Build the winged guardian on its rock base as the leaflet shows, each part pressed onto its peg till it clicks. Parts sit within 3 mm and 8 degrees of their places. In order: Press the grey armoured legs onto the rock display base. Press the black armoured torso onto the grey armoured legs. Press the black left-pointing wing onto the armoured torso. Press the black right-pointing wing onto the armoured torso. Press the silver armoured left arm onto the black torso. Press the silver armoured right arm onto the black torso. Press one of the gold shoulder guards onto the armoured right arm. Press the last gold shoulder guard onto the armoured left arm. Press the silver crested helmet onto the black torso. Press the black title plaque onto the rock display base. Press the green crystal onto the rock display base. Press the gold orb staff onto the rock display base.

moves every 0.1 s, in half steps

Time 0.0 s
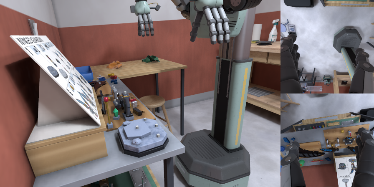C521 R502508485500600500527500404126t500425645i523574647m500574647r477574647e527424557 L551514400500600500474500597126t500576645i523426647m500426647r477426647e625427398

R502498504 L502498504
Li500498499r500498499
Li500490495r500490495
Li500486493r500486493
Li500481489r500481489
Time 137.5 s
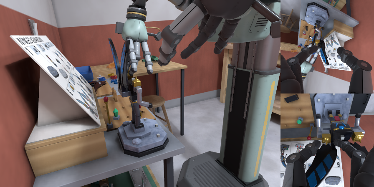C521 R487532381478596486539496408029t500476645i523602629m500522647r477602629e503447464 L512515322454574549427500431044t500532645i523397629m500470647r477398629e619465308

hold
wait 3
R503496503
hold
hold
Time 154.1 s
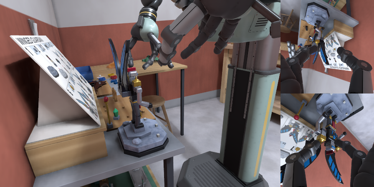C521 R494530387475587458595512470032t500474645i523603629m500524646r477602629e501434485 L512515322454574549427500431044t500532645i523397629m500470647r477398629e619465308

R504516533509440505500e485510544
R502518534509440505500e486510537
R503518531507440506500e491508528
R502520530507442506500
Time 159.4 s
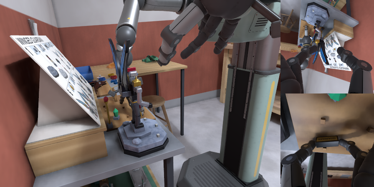C521 R487585417514599510446499584050t500466645i523603629m500533647r477602629e494471471 L512515322454574549427500431044t500532645i523397629m500470647r477398629e619465308

Rt500501500m500499500
Rt500515496i500498502m500477494r500498502
Rt500530489i500495504m500457481r500496503
Rt500540482i500494505m500446468r500494505
Ri500494505m500447469r500494505
Rt500539482i500494505m500445468r500494505
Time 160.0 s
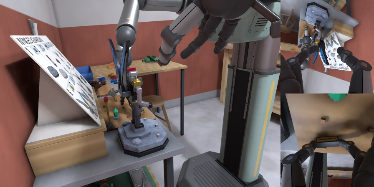C521 R487585417514599510446499584045t500469644i523597634m500531646r477597634e494471471 L512515322454574549427500431044t500532645i523397629m500470647r477398629e619465308

R502492504t500538483i500494505r500493505
R502484504500502500500i500493505r500493504
R504476505500508500500r500493504
R510474507500514500500r500493504
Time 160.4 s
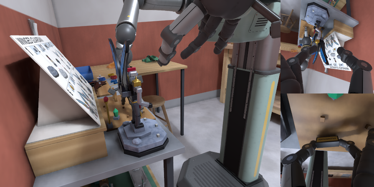C521 R488582417515598509449499586045t500469644i523590639m500531646r477588639e493470472 L512515322454574549427500431044t500532645i523397629m500470647r477398629e619465308

R514476511500524500500i500498501r500494504
R520480515500536500500i500498501r500494503
R526484514500548500500i500498501r500494503
R531486515500556500500i500497502r500495503
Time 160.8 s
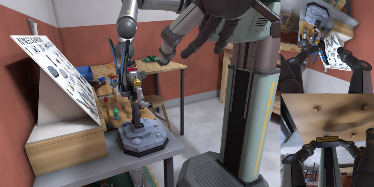C521 R492578419516599505472499596045t500469644i523587641m500531646r477581643e491469480 L512515322454574549427500431044t500532645i523397629m500470647r477398629e619465308

R531486515500560500500
R532486512500564500500
R530488508499566498500
R528490503499568498500e494512536
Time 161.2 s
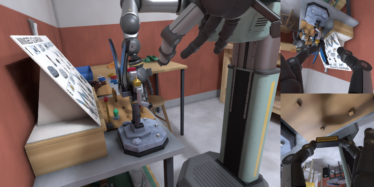C521 R498575421517598497519500598045t500469644i523585643m500531646r477578645e488472491 L512515322454574549427500431044t500532645i523397629m500470647r477398629e619465308

R526490499500568500500e495512528
R526488495502566499500
R524490491502568499500
R521492488500568500500
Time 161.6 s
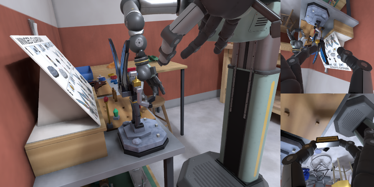C521 R503573420514598490565499576045t500469644i523585643m500531646r477578645e487475496 L512515322454574549427500431044t500532645i523397629m500470647r477398629e619465308

R519492483500568500500
R517492479500566500500
R515492476500566500500
R514492472500568500500e503510477
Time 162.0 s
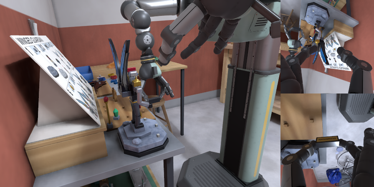C521 R506572415507598484594499535045t500469644i523585643m500531646r477578645e487479496 L512515322454574549427500431044t500532645i523397629m500470647r477398629e619465308

R512494468500566500500e504506465
R510494465500566500500
R507494462500564500500
R505494458500564500500
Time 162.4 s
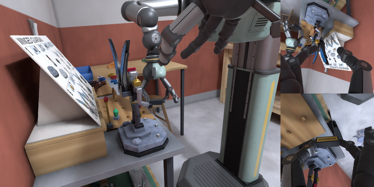C521 R508571407499598482599499487045t500469644i523585643m500531646r477578645e488481487 L512515322454574549427500431044t500532645i523397629m500470647r477398629e619465308

R503496454500564500500e515492436
R500496452500564500500e519480430
R498494448500562500500e522476427
R498496446500560500500e528478426
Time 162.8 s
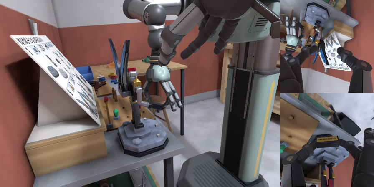C521 R508570396491599485582498442045t500469644i523585643m500531646r477578645e492478473 L512515322454574549427500431044t500532645i523397629m500470647r477398629e619465308

R496498447499558503500e531490429
R495498445499556503500e537486426 Le496500500
R495502450500550500500e537492432
R493500455500544500500e535506442
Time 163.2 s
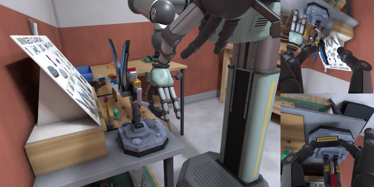C521 R507570384486598490552499414045t500469644i523585643m500531646r477578645e500475458 L512515322454574549427500431044t500532645i523397629m500470647r477398629e619465308

R495506465498534501500e530514455
R497508473498526501500
R498510486498514501500
R500512496500506500500
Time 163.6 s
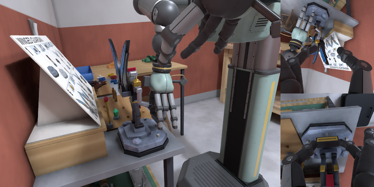C521 R506572377484598493534499406045t500469644i523585643m500531646r477578645e505478451 L512515322454574549427500431044t500532645i523397629m500470647r477398629e619465308

hold
hold
R502498504498500501500
hold
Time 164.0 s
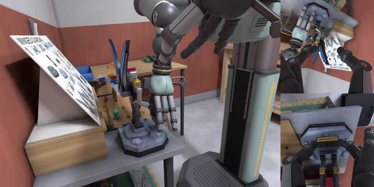C521 R506573377484598493533498405045t500469644i523585643m500531646r477578645e505479451 L512515322454574549427500431044t500532645i523397629m500470647r477398629e619465308

hold
R501500502
R500504504
R500506504
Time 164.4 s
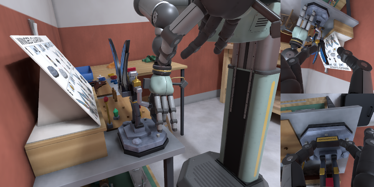C521 R506574377484598493533498405045t500469644i523585643m500531646r477578645e505479451 L512515322454574549427500431044t500532645i523397629m500470647r477398629e619465308

R501508506497498499500
R500510504
R500510504
R503510503
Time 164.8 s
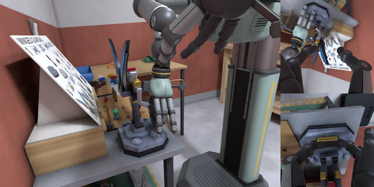C521 R505576378485598492533497406045t500469644i523585643m500531646r477578645e505481452 L512515322454574549427500431044t500532645i523397629m500470647r477398629e619465308

R503508501
R501506502
hold
hold
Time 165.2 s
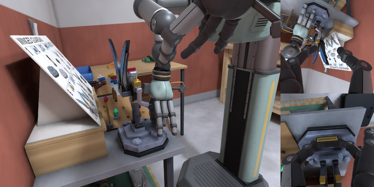C521 R506578378485598492533497406045t500469644i523585643m500531646r477578645e505482452 L512515322454574549427500431044t500532645i523397629m500470647r477398629e619465308

R502500504
R501508502
R501518502
R501528502
R501536502
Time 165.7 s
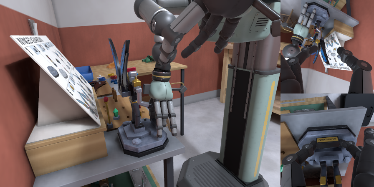C521 R505579378484598491533497406044t500469644i523585643m500531646r477578645e505482451 L513515322454574549427500431044t500532645i523397629m500470647r477398629e618465308

R501536502
hold
R502524504
R502512504i500501499m500446470
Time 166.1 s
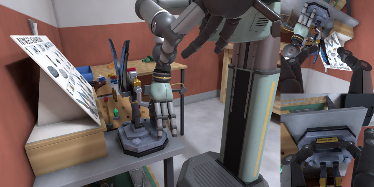C521 R505579377484598491533497406044t500469643i523585643m500531645r477578645e505483451 L513515322454574549427500431044t500532645i523397629m500470647r477398629e618465308

R502500504
R502492504i500500499
R502492504i500498501m500446469
Ri500496502
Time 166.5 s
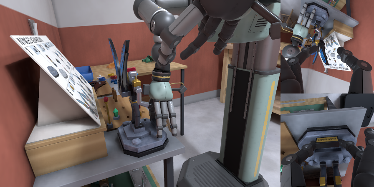C521 R505579377485598491533497406045t500468643i523584642m500531646r477578645e505482452 L512515321454574549427501431044t500532645i523397629m500470647r477398629e618465308

Ri500495502
hold
R502494504t500530489i500499501m500456480
R502496504t500511498i500502499m500483496
R502498504t500499500i500502499m500500501
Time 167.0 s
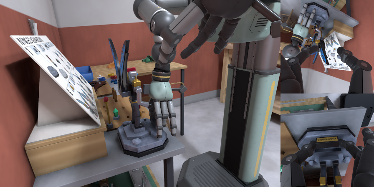C521 R505579377485598491533497406046t500468644i523581644m500532646r477578645e505482452 L512515322454574549427500431044t500532645i523397629m500470647r477398629e619465308

hold
Rt500499500m500500499
Rm500499499
Rt500498500m500501500
Rt500495500i500507496m500504500r500508496
R502498504t500494500i500513492m500505500r500514492
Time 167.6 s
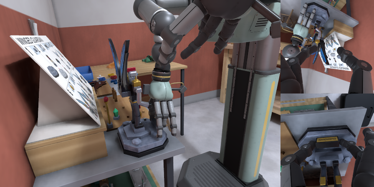C521 R505579378485598491533497406053t500464644i523583643m500535646r477580645e505482452 L512515322454574549427500431044t500532645i523397629m500470647r477398629e619465308

R502492504t500496501i500515490r500517489
R502484504i500513491m500501500r500515489
R504472505i500509493r500511492
R505460506i500505496r500507494
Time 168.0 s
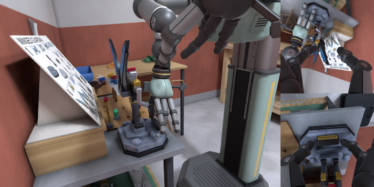C521 R506576378485598491533497406060t500460645i523600632m500538646r477599632e504481452 L512515322454574549427500431044t500532645i523397629m500470647r477398629e619465308

R499454516497494503500e486468517
R490456526492488506500r500501499e475464538
R479464540487480510500i500501499e462472561 Le494500501
R470474555485474516500r500503498
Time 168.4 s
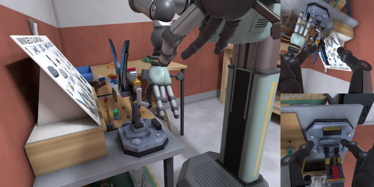C521 R503567383481597485542494409060t500460645i523602630m500538646r477600632e498474461 L513515322454574549427501431044t500532645i523397629m500470647r477398629e619466308

R465482562481470517500r500503497
R461492568480466518500r500502498
R459494569479466521500
R458500567479466521500
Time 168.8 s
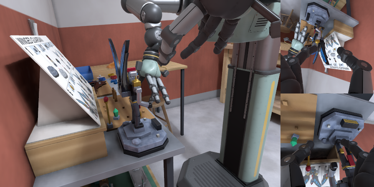C521 R494564396473590465564489424060t500460645i523603629m500538646r477602629e489472486 L512515322454574549427500431044t500532645i523397629m500470647r477398629e619465308

R456504568479464521500e483516642
R455506566478464519500e499518648
R455508566478464519500
R455512566477464522500
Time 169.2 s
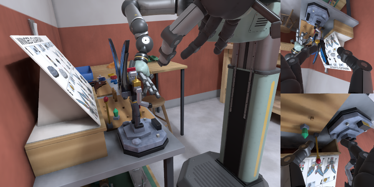C521 R484565409473579444583489445060t500460645i523603629m500538646r477602629e487476517 L512515322454574549427500431044t500532645i523397629m500470647r477398629e619465308

R454512563477464522500
R454514558479466521500
R459514549480470520500
R465514540483474516500e522520543
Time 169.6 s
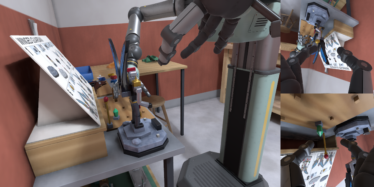C521 R474568421479565427595495468060t500460645i523603629m500538646r477602629e494484540 L512515322454574549427500431044t500532645i523397629m500470647r477398629e619465308

R471514528486478513500
R477514517490484511500
R487514506494492507500
R496508495
